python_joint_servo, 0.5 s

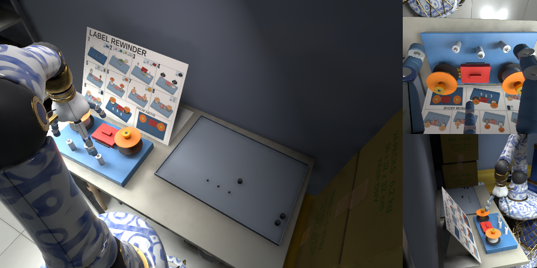R joints -28 8 0 112 0 60 -12, 396 183 166, 1 0 -100, 76 65 1, 142, tips 0 -81 147, 68 39 148, -68 40 148. Torso joints 505. Camera -12 -192 756, 61 5 -79, 12 -99 4
arm.servo_j([-0.497, 0.135, 0.002, 1.948, -0.003, 1.053, -0.203])
arm.gripper.move(0.142)
arm.move_thumb(0.000, -0.081, 0.147)
arm.move_index(0.068, 0.039, 0.148)
arm.move_middle(-0.068, 0.040, 0.148)
torso.move(0.505)

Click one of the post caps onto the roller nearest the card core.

arm.servo_j([-0.471, 0.105, -0.015, 1.995, -0.001, 1.037, -0.239])
arm.gripper.move(0.126)
arm.move_thumb(0.000, -0.069, 0.146)
arm.move_index(0.061, 0.035, 0.147)
arm.move_middle(-0.061, 0.035, 0.147)
